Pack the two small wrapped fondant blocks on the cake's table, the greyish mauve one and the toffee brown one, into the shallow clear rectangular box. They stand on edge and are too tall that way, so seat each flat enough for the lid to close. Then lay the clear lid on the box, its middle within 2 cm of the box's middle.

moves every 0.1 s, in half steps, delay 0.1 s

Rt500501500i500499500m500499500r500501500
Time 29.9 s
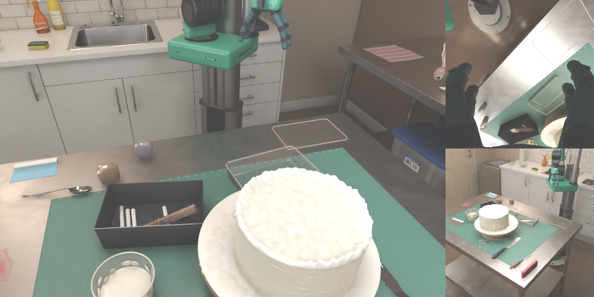C534 R533578518500600500587500451126t518426647i518574647m482574647r482426647e495478573

R493504496501504498500t500512500i500488500m500488500r500512500
R481510489500510496500
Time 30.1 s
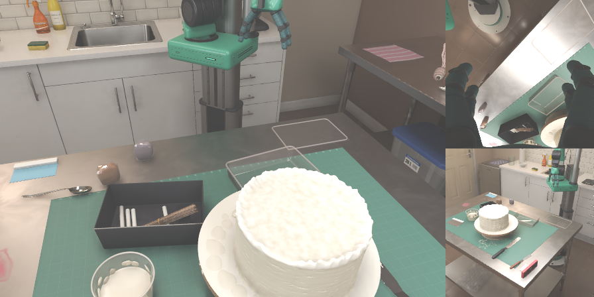C534 R533578518500600500587500451126t518427647i518573647m482573647r482427647e495478573

R460518476499518493500t500510499i500490499m500490499r500510499
R443524466499526488500t500506499i500490499m500490499r500510499
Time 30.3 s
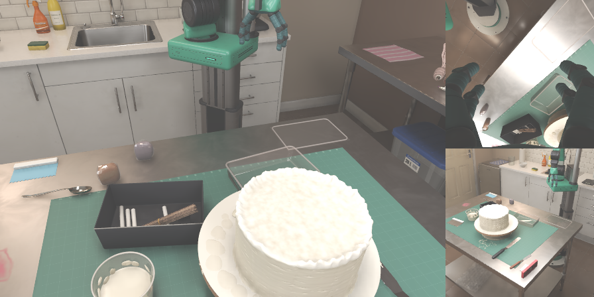C534 R531579517502600500585498447109t518437647i518562647m482562647r482438647e495478572

R431530459500532487500t500506500i500489500m500489500r500511500
R424534454501536485500t500506500i500488500m500488500r500512500
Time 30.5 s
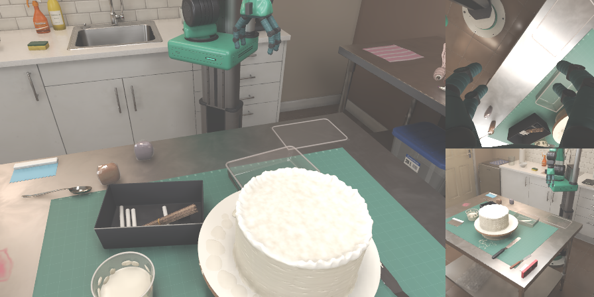C534 R527581514505600500581496441103t518440646i518559647m482559647r482441647e493478571

R424536451501536485500t500506500i500489500m500489500r500511500
R423536453500536487500t500507500i500495500m500495500r500505500
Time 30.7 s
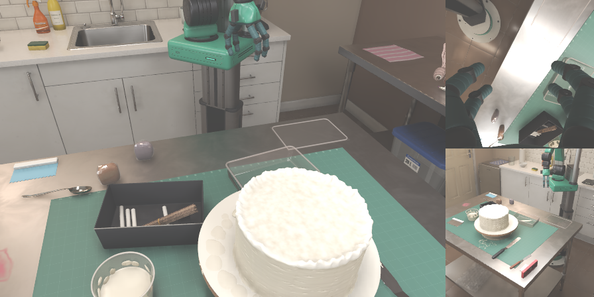C534 R517585508512599499570491429089t518445646i518550647m482550647r482450647e490479568

R423536453500536487500t500508500i500496500m500496500r500504500
R423536453498536486500t500503500
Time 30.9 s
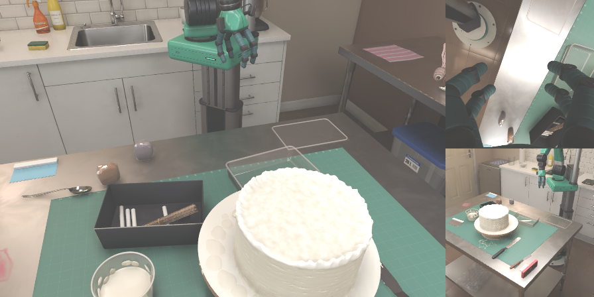C534 R510589503517599497560488421081t518449646i518546647m482546647r482454647e487480564

R424536454498536486500t500507501i500483499m500483499r500517499
R424534456500536487500t500503500i500499500m500499500r500501500
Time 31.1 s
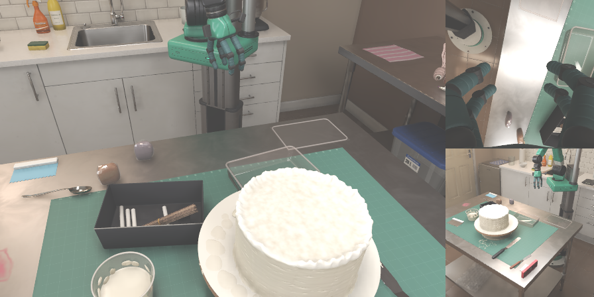C534 R502592498522597494548484414077t518452647i518544647m482544647r482456647e484481559

R424534454501536485500t500505500i500494500m500494500r500506500
R423536453499538484500t500501499i500507500m500507500r500493500
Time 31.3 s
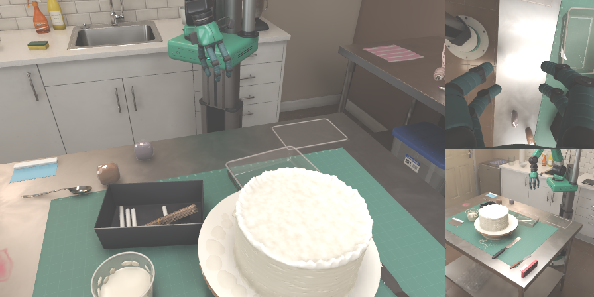C534 R494596494526596492536483408067t518456647i518538646m482538646r482462646e480483555

R423536453498538486500
R424536456500536487500t500499500
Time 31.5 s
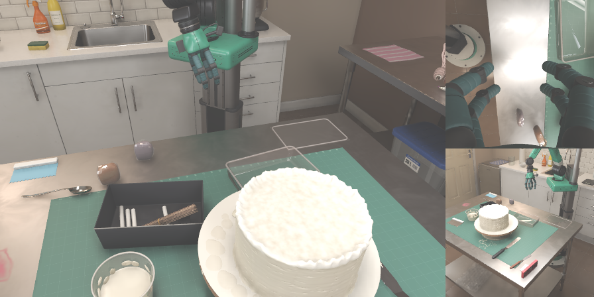C534 R487600488530595488522481404068t518457646i518540647m482540647r482460647e475486550

R424536454500536487500
R424536454501536485500
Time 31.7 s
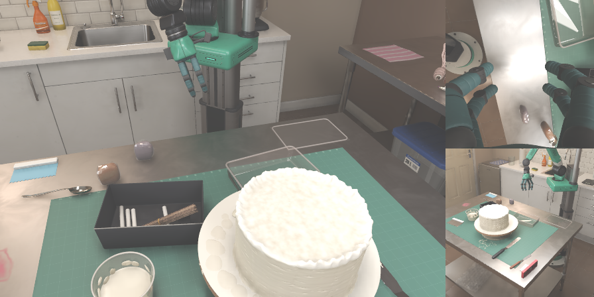C534 R479603484533593484509480402071t518456646i518543646m482543646r482457646e470489545

R424536454499538484500
R424534454498538486500
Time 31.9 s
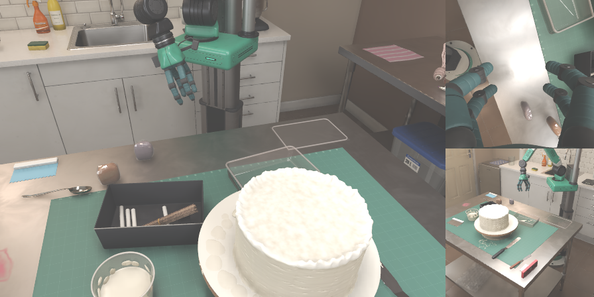C534 R471607479536591480495481402072t518456646i518543646m482543646r482457646e464492541

R424534454500536487500
R424536454500536487500
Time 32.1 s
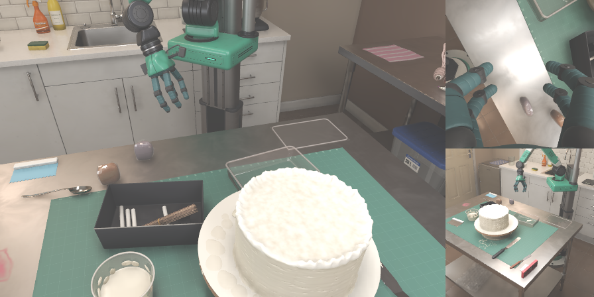C534 R466609475537590476485481403072t518456647i518543646m482543646r482457646e459496537

R424536454499536484500
R426536455499538484500
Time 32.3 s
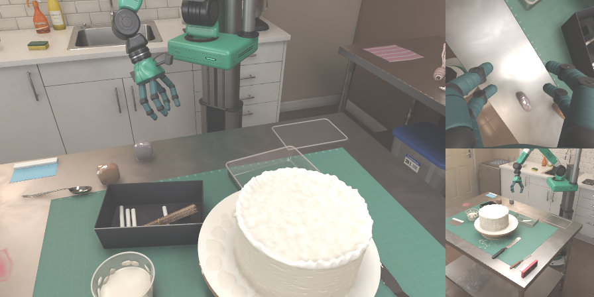C534 R456614469539587471468483407072t518456647i518543646m482543646r482457646e453501534

R426534455498536486500
R426536455500536487500
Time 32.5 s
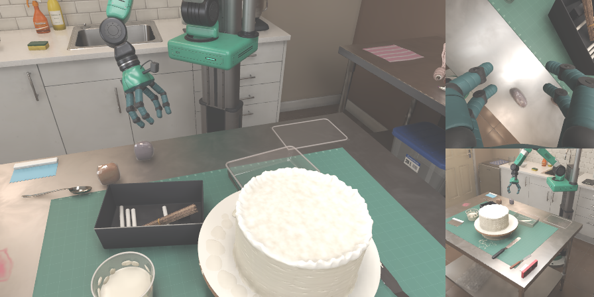C534 R450617465540585467458484410072t518456647i518544646m482543646r482457646e447506531

R424536454500538487500
R424536454499538484500
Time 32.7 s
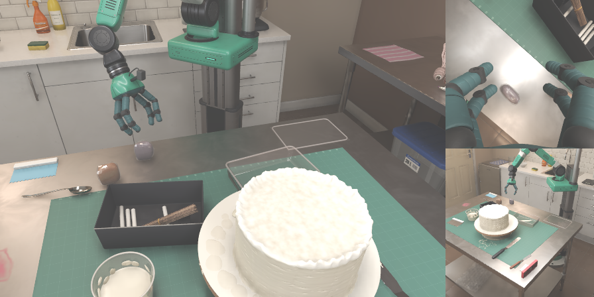C534 R443620461539584462447486416072t518456647i518544646m482543646r482457646e442511529

R424536454499536484500
R424536454500536487500
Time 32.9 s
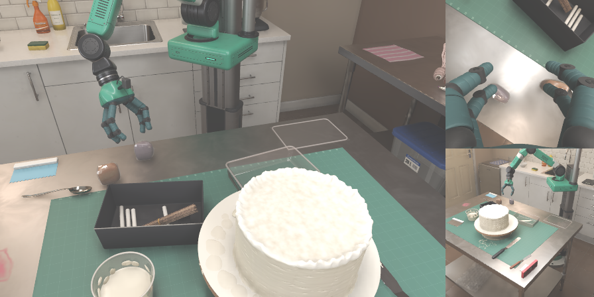C534 R433625455538581455433491426072t518456647i518544646m482543646r482457646e437517527

R430534457500536487500
R437530460499532488500
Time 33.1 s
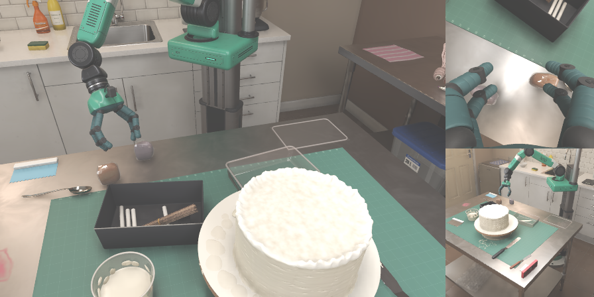C534 R427627451537580452426494433072t518456647i518544646m482543646r482457646e433523525

R450522471498524490500
R466514479499518493500
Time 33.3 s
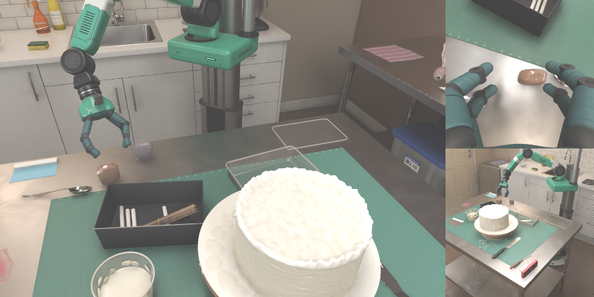C534 R419631446534578447417498444072t518456647i518544646m482544646r482457646e429529524

R483508489
R494504495500504500500
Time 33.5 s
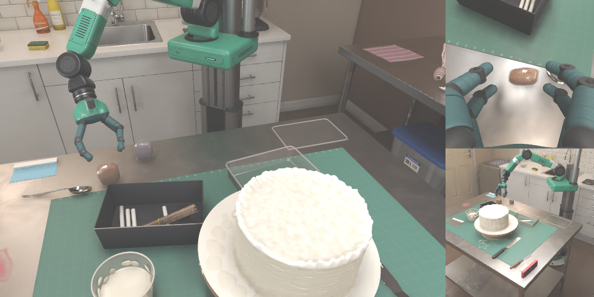C534 R416632444534577445414500448072t518456647i518544646m482544646r482457646e427532523

hold
hold
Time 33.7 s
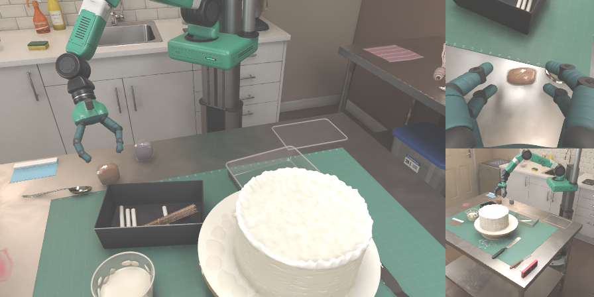C534 R416633444533577445414500449072t518456647i518544646m482544646r482457646e427533523

R502502501
R502512501
R499526502
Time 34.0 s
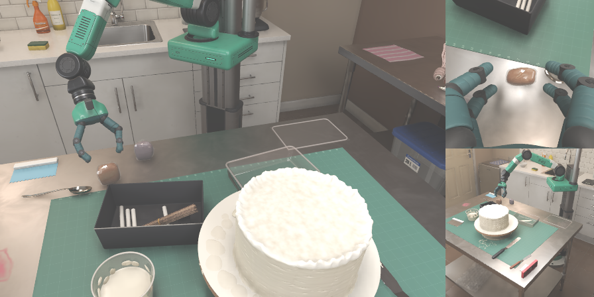C534 R416633444533577445414500449072t518456647i518544646m482544646r482457646e427533523

R499540502
R499548502
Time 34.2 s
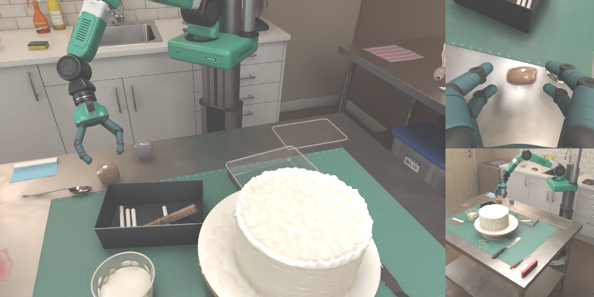C534 R416635444533577445414500449072t518456647i518544646m482544646r482457646e427534522

R500550500500502500500
R498546499
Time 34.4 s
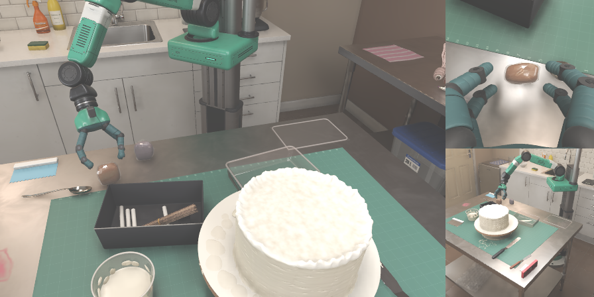C534 R416640444533577445414500449072t518456647i518544646m482544646r482457646e426538521

R500538500
R499528502
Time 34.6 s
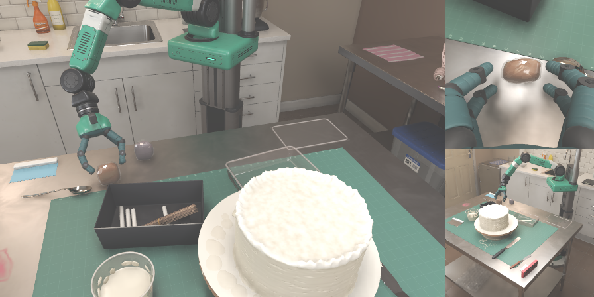C534 R416645444532577445414500450072t518456647i518544646m482544646r482457646e425541520

hold
R499504502
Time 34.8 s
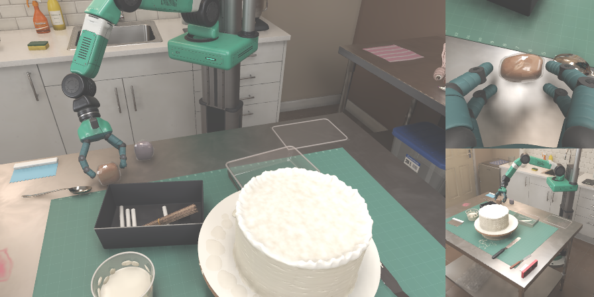C534 R416647444533577445414500449072t518456647i518544646m482544646r482457646e425543520

R500500500
Rt500512500i500488500m500488500r500512500
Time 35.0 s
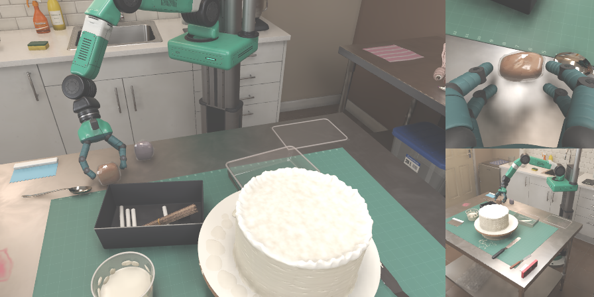C534 R416648444532577445414500450072t518456647i518544646m482544646r482457646e424544520

hold
Rt500512500i500488500m500488500r500512500
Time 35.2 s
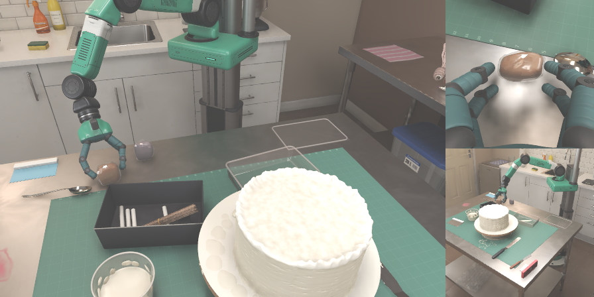C534 R415648444532577445414500450061t518462647i518539646m482538646r482462646e424544520

Rt500508500i500502500m500488500r500512500
Rt500499500m500488500r500512500
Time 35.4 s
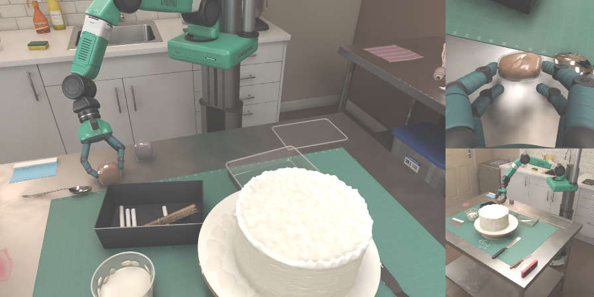C534 R416648444532577445414500450054t518466647i518536647m482532646r482468646e424544520

Rt500502499i500494499m500499499r500501499
Rt500504499i500486498m500497499r500503499
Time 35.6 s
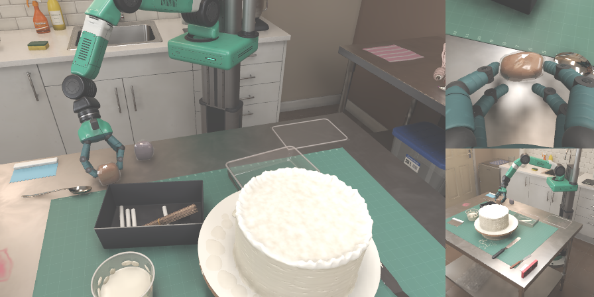C534 R416648444532577445414500450056t518467647i518538647m482524646r482476646e424544520

Rt500510497i500483497m500494497r500506497
Rt500510498i500486498m500493498
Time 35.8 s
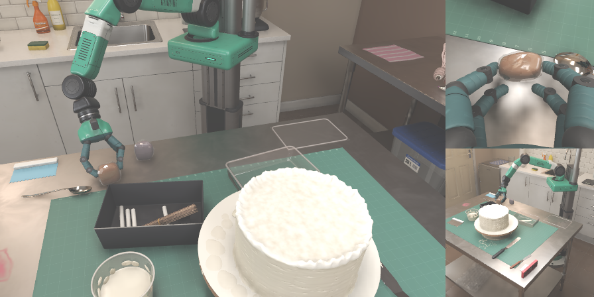C534 R415648444532577445414500450053t518467647i518535646m482525646r482475646e424544520

Rt500513497i500485497m500493498r500507498
Rt500512498
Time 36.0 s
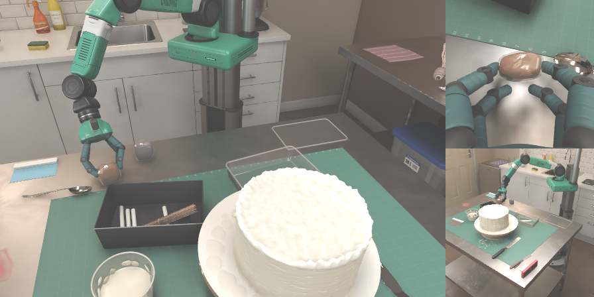C534 R416648444532577445414500450051t518468646i518534646m482520644r482480644e424544520

Rt500511498m500498500r500502500
hold
R500496500
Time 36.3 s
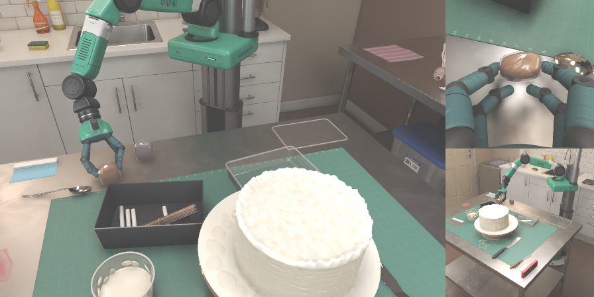C534 R416648444532577445414500450049t518469646i518534646m482517643r482483643e425544520

R504482500499496502500
R509460500499492506500
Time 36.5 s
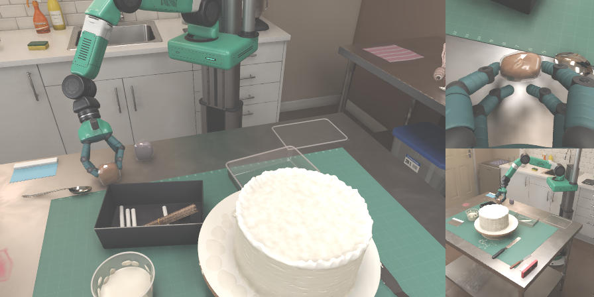C534 R416648444532577445414500450049t518469646i518534646m482517644r482483644e425544520

R522434500498486513500
R535416497497480519500
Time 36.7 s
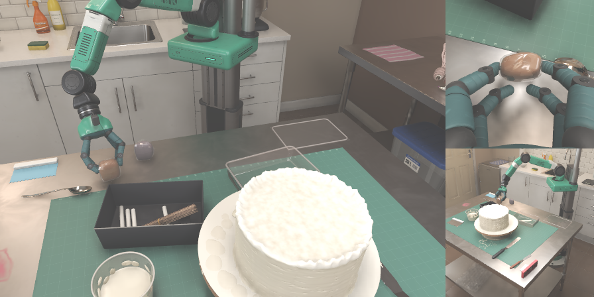C534 R417643444532577446416497446049t518469646i518534646m482517644r482483644e426541520

R553426497498474521500
R563450498499472524500
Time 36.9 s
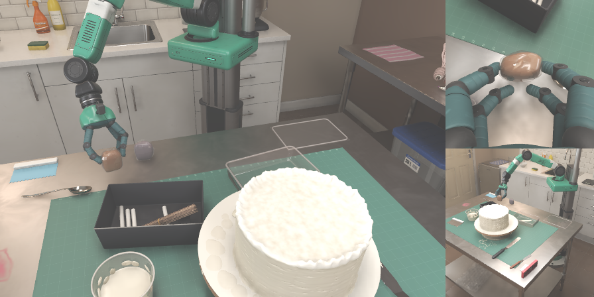C534 R421635444531579447420491440049t518469646i518534646m482517644r482483644e429533521

R572474498500470527500
R578488496498470526500
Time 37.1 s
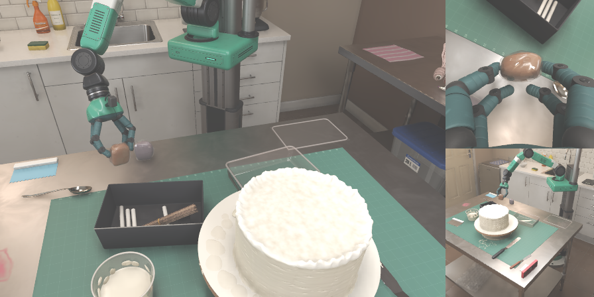C534 R428631444529582450428484432049t518469646i518534646m482517644r482483644e435527521

R580494497498470526500
R580496497498470526500
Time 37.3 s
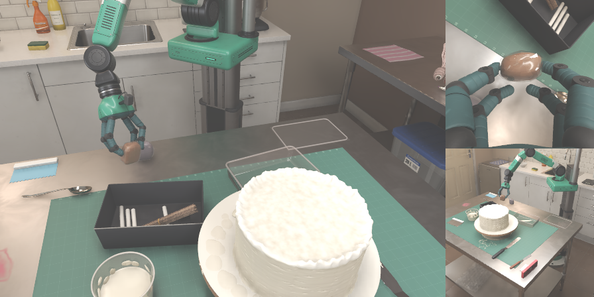C534 R436630443526584452437477425049t518469646i518534646m482517644r482483644e440523521

R580494497498468526500
R580496497498470526500
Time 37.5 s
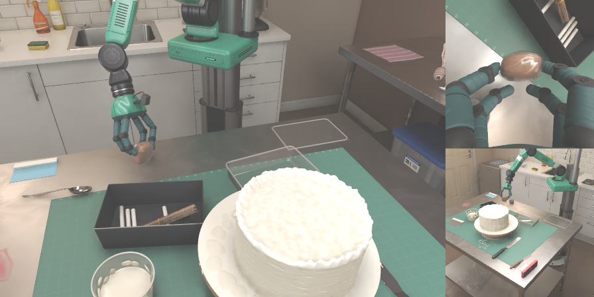C534 R443629443523586455448471419049t518469646i518534646m482517644r482483644e447520519

R580496497498470526500
R579496498498470526500
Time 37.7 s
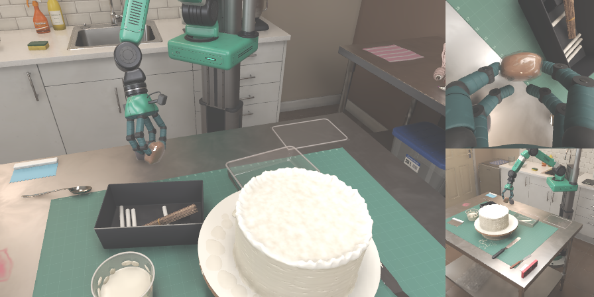C534 R449629443521587456457468416049t518469646i518534646m482517644r482483644e453518519

R580494497498470526500
R580496497498470526500
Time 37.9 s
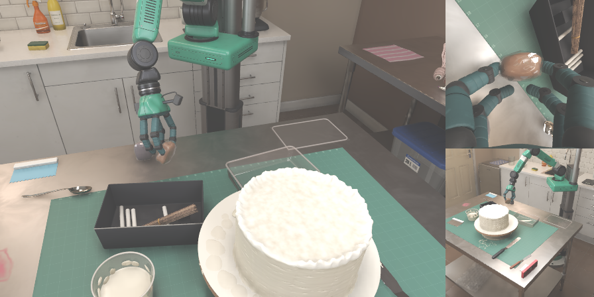C534 R459629443516589458473463411049t518469646i518534646m482517644r482483644e459516518

R580496497498470526500
R580496497498470526500
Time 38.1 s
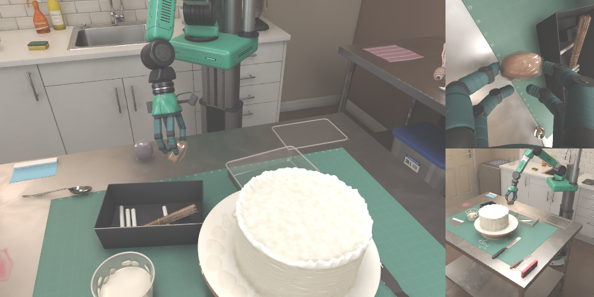C534 R465629442513590458482461410049t518469646i518534646m482517644r482483644e465515518

R579494498498470526500
R579496498498470526500
